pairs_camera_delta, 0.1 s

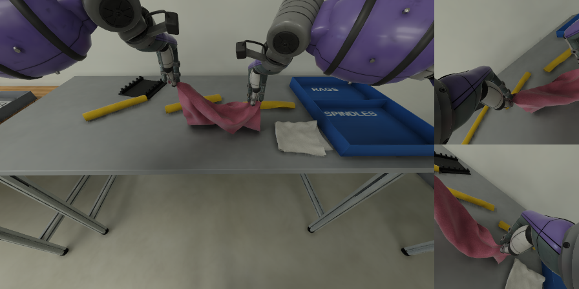R 105 -137 464, 0 68 74, -3 -74 68, 0, tips 14 35 126, 22 48 125, 4 48 126, -13 47 122. L -116 -177 420, 2 56 83, -11 82 -56, 0, tips 16 -38 125, 22 -51 126, 4 -51 126, -13 -47 121. Base. Head 0 46. Camera 1238, 0 -70 -72

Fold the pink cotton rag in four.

R: position x=-2 y=+19 z=-10 rotation rx=-0.9 ry=+0.0 rz=-0.1 grip=+1 thumb thumb_x=+2 thumb_y=+14 thumb_z=-4 index index_x=-1 index_y=-5 index_z=-2 middle middle_x=+1 middle_y=-4 middle_z=-2 ring ring_x=+0 ring_y=+1 ring_z=+0 | L: position x=-2 y=+39 z=+7 rotation rx=-2.0 ry=+0.0 rz=+0.0 thumb thumb_x=+1 thumb_y=-17 thumb_z=-6 index index_x=-2 index_y=+10 index_z=-4 middle middle_x=+0 middle_y=+4 middle_z=-2 ring ring_x=+0 ring_y=+0 ring_z=+0 | base forward=+0 left=+0 turn_left=+0.0 | head pan=+0.0 tilt=-0.1
